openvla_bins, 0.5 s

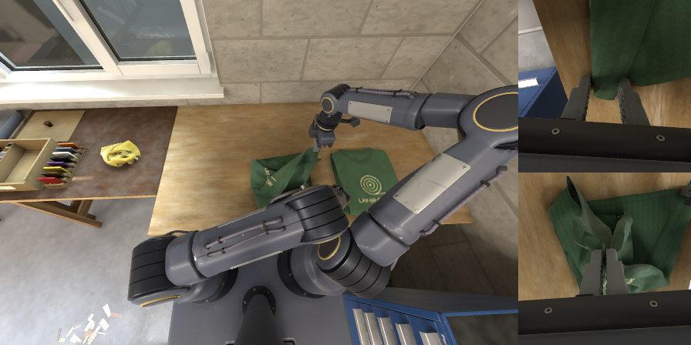R 218 -96 724, 0 49 87, 3 87 -49, 4. L 256 190 820, 0 48 88, 22 -86 47, 30. Base. Head -2 61. Camera 1585, 0 -48 -87

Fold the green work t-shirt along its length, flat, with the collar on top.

128 128 128 128 128 128 11 128 128 128 129 129 128 57 128 128 128 128 128
